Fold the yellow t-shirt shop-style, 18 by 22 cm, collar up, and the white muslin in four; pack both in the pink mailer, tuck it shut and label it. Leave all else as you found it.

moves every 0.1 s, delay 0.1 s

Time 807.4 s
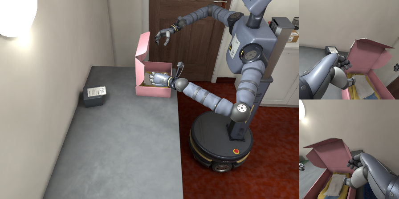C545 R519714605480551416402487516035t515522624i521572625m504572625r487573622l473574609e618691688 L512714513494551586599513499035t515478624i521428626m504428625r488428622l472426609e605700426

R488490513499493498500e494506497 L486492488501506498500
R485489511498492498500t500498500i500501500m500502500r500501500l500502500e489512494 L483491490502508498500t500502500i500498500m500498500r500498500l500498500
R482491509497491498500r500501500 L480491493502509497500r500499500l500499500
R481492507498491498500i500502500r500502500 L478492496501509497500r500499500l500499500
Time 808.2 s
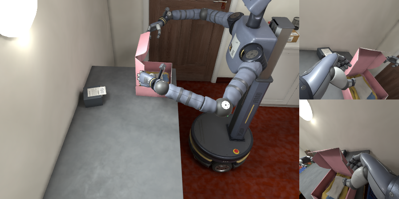C545 R505706613502546411400494494041t514519624i521575625m504575625r487575622l473577609e606696682 L496707507518546587597506477040t515480624i521426626m504425625r487425622l472423610e588705439

R479496503499495499500l500501500 L478495501501506498500
R479497502499495499500m500501500 L478496503501505499500i500499500m500499500r500499500
R479497499499496499500 L479497504501504499500
R480498497499497499500t501499500l500501500 L480498506500504498500m500499500r500499500
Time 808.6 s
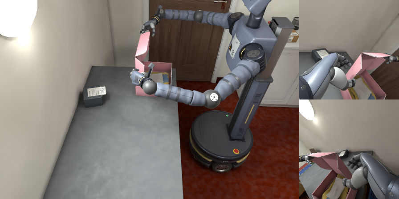C545 R496705614511544411401496486042t514518624i521576625m504576625r487576622l473578609e594697674 L487705508527544586595504468042t514482624i521425626m504424625r487424622l472422610e576701450

R481498495499497499500 L481498508500503498500
R484498493499497499500 L484498511500502499500
R487498489 L488500513500501500500
R490499486e490495490 L493500514500501500500
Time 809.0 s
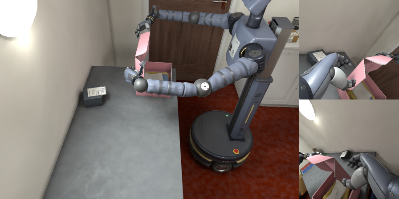C545 R489704611516543411402497481043t515518624i521576625m504576625r487576622l473579609e584696665 L479704512532543584593502464043t514482624i521424626m504424625r487423622l472422610e566695463

R494500485 L497500515
R497500489 L499499512
L500500506
hold
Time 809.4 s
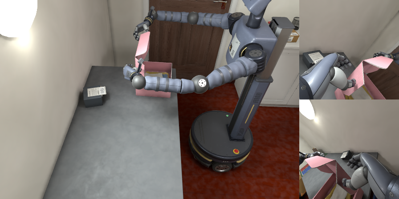C545 R486704606516543411402497481043t515518624i521576625m504576625r487576622l473579609e581695661 L478704518533543584593502463043t514482624i521424626m504424625r487423622l472422610e563693469

hold
hold
R500500497 L500500502
R500500495 L500500504
R499500495 L501500505
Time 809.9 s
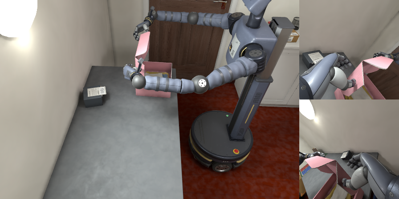C545 R486704605516543411402497481043t515518624i521576625m504576625r487576622l473579609e581695661 L478704518532543584593502463043t514482624i521424626m504424625r487423622l472422610e563694469

R499500495 L501499505
R500500494 L501499506
R501500493 L502500506
R501500493 L502501506
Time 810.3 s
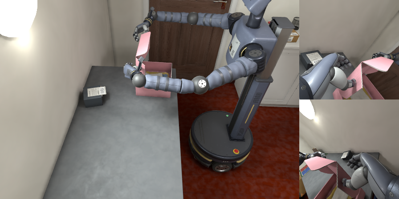C545 R486704603515543411402497482043t515517624i521576625m504576625r487576622l473579609e581695660 L478704521532543584593502463043t514482624i521424626m504424625r487423622l472422610e563694469

R502500493 L503500505t501501500
R502500493 L503500506e503501494
R502500494 L504500506
R503500494 L504499506
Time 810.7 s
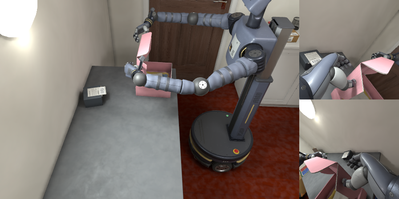C545 R487704600516543411402497481044t515517624i521576625m504576625r487576622l473579609e581696661 L479704523533543584593502463044t515483624i521424626m504424625r487423622l472422610e564696467

R503500494 L504499506
R502500493 L503499506
R502500493 L503500506t502499500
R502500493t501500501 L503500506
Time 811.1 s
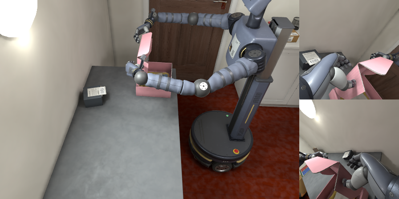C545 R487704597516543411402497481044t514517624i521576625m504576625r487576622l473579609e581696661 L481704526533543584593502463045t514484624i521424626m504424625r487423622l472422610e565697466

R501500493t501501501 L503500506
R501499494 L502500506
R501500495 L501500505t503498500
R500500497
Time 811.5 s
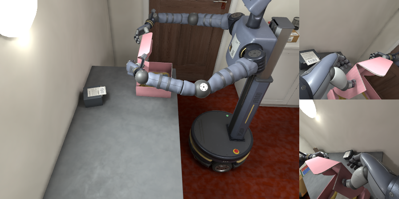C545 R488704595516543411402497481044t514517625i521576625m504576625r487576622l473579609e581697661 L482704528533543584593502463045t514484624i521424626m504424625r487423622l472422610e566698465

R500500498 L501499502
Rt502501499 Lt503498500
hold
R501500499t502502499 L501500500
R504500499500500502500 L504500500500500502500t504498500
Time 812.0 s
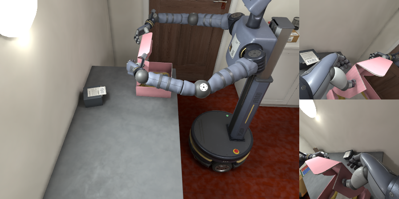C545 R488704595516543411402497481044t514517624i521576625m504576625r487576622l473579609e581697661 L482704528533543584593502463044t514483624i521424626m504424625r487423622l472422610e566698465

R508500499501500505500 L507500500501500505500
R510500498501500506500 L510501499501499506500
R510501498500500506500 L511501499501499506500
R511502498500500506500r500501500e511504510 L511502499501500506500
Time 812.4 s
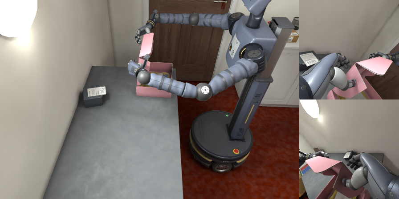C545 R491704594514545412402492481043t515518624i521576625m504576625r487576622l473579609e584698663 L484705528530544585593508463043t516482624i521424626m504424625r487423622l472422610e568701461

R511503498501501506500t501500501 L511502500501500506500
R511503498501501507500 L511503500500500507500t501499501
R511503498501500507500 L512503499501500507500
R512504498500500507500 L512503499501500507500
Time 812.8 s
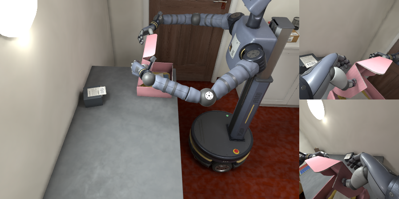C545 R495705594509547412403483481043t515518624i521576625m504576625r487577622l473579609e588700667 L489706528526546585591517463043t517482624i521424626m504424625r487423622l472422610e573705456

R512504498500500507500 L511504499501500507500t500500499
R512505498501500508500 L511505499501500508500t499501500
R511504499501500508500 L512505500501500507500t499501500
R512504498501500507500 L512504499501500507500t499501500
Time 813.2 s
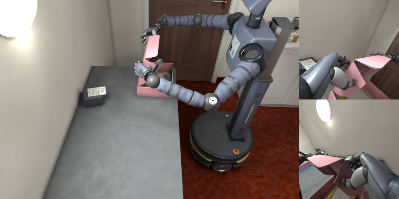C545 R500707593504548412406472481043t516518625i521576625m504576625r487577622l473579609e593704671 L493707527520548585589528463043t516482624i521424626m504424625r487423622l472422610e578710452

R512505498500500507500 L512505499501500508500
R511506499500500508500i499500500 L512506499501500508500
R511506498501500508500t500499499 L511506499501500507500
R511507498501500507500 L511506499501500507500
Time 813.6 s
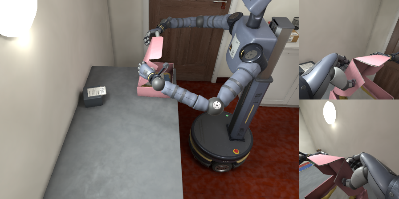C545 R505709593498549413410461480044t516518625i521577625m504576625r487577622l473579609e598708673 L498709527515549586585538464044t515482624i522424626m504424625r487423622l472422610e583715449

R511507498500500507500i500499501 L511506499501500507500
R510507498500500507500t499500500 L510507499501500507500i499500499e511507494
R509507498501500507500 L510507499501500507500e511507495
R509507498501500507500 L509507499501500507500i499501499
